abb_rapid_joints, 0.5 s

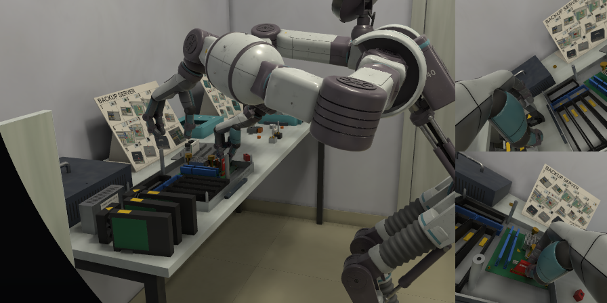R joints 132 9 -109 124 50 -94 129, 571 152 848, 12 5 -99, 98 -16 11, 0, tips 21 50 153, 24 69 155, 9 55 79. L joints 143 93 -95 127 77 -71 35, 589 458 1017, 1 0 -100, -100 1 -1, 63, tips 22 -17 153, 30 -99 154, 6 -100 154. Torso joints 339. Base. Camera -33 1528 1325, 38 -88 -29, -92 -39 -4
T_ROB_R: MoveAbsJ [132.1,9.4,-109.2,123.8,50.2,-93.5,129.3], vmax, fine, tool0;
T_ROB_R: g_MoveTo 0.0;
T_ROB_R: Set_thumb [20.9,49.7,152.5];
T_ROB_R: Set_index [24.5,69.3,154.6];
T_ROB_R: Set_middle [9.0,55.2,78.8];
T_ROB_L: MoveAbsJ [142.5,93.5,-95.2,126.5,76.7,-70.7,34.8], vmax, fine, tool0;
T_ROB_L: g_MoveTo 62.5;
T_ROB_L: Set_thumb [21.5,-16.5,153.1];
T_ROB_L: Set_index [30.2,-99.3,154.4];
T_ROB_L: Set_middle [5.7,-99.6,154.1];
Set_torso [338.6];
Set_base [0.0,0.0,0.0];

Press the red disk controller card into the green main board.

T_ROB_R: MoveAbsJ [131.7,9.3,-109.3,123.4,50.2,-93.4,128.9], vmax, fine, tool0;
T_ROB_R: Set_thumb [25.8,81.6,137.5];
T_ROB_R: Set_index [30.4,37.6,138.8];
T_ROB_R: Set_middle [9.0,55.7,78.9];
T_ROB_L: MoveAbsJ [142.5,93.4,-95.2,126.4,76.8,-70.7,34.8], vmax, fine, tool0;
T_ROB_L: Set_thumb [21.4,-16.6,153.1];
T_ROB_L: Set_index [30.6,-98.7,154.4];
T_ROB_L: Set_middle [5.7,-99.7,154.1];
Set_base [0.1,-0.1,0.0];
